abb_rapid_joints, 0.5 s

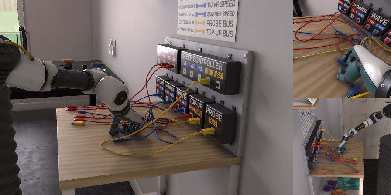R joints -20 56 101 72 -37 4, 372 -408 -4, -1 36 -93, 100 2 0, 13, tips 18 27 106, 17 67 108, 6 43 74, -10 40 66, -22 39 60. Torso joints 406. Base. Camera -236 -1115 373, 69 67 -26, 70 -72 1
MoveAbsJ [-19.9,56.2,101.0,72.4,-37.1,4.0], vmax, fine, tool0;
g_MoveTo 12.9;
Set_thumb [17.7,27.3,106.4];
Set_index [17.4,66.9,107.6];
Set_middle [6.5,43.4,74.1];
Set_ring [-10.3,40.4,65.8];
Set_little [-21.6,38.9,59.5];
Set_torso [405.8];
Set_base [0.0,0.0,0.0];

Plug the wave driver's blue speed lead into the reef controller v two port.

MoveAbsJ [-19.5,56.0,100.7,72.5,-37.5,3.7], vmax, fine, tool0;
g_MoveTo 4.1;
Set_thumb [17.8,32.3,106.3];
Set_index [18.1,58.7,107.8];
Set_middle [6.5,43.4,74.2];
Set_ring [-10.5,40.7,65.8];
Set_little [-21.4,38.9,59.5];
Set_base [0.0,-0.1,0.0];
